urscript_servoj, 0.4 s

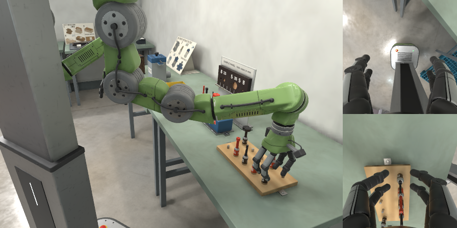R joints 69 -3 63 43 133 130 -77, 249 -626 82, 0 1 -100, -78 62 1, 45, tips 18 -31 147, 18 30 147, -18 31 146, -18 -31 147. L joints -27 -63 92 87 111 158 -132, 307 82 167, 0 0 -100, 0 -100 0, 126, tips 18 74 147, 18 -74 147, -18 -74 147, -18 74 147. Torso joints 755. Base. Camera -437 -663 588, 77 46 -44, 52 -86 0
servoj([1.1963, -0.0492, 1.0992, 0.7492, 2.3199, 2.2714, -1.3455]) # right
rq_move(164) # right
set_thumb([0.018, -0.031, 0.147]) # right
set_index([0.018, 0.030, 0.147]) # right
set_middle([-0.018, 0.031, 0.146]) # right
set_ring([-0.018, -0.031, 0.147]) # right
servoj([-0.4674, -1.1030, 1.6134, 1.5205, 1.9440, 2.7546, -2.3013]) # left
rq_move(0) # left
set_thumb([0.018, 0.074, 0.147]) # left
set_index([0.018, -0.074, 0.147]) # left
set_middle([-0.018, -0.074, 0.147]) # left
set_ring([-0.018, 0.074, 0.147]) # left
set_torso([0.755])
set_base([0.000, 0.000, 0.0000])

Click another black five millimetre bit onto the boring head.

servoj([1.1960, -0.0439, 1.0344, 0.7703, 2.3661, 2.1986, -1.2997]) # right
servoj([-0.4665, -1.1038, 1.6133, 1.5209, 1.9442, 2.7545, -2.3015]) # left
set_base([0.000, 0.000, 0.0003])
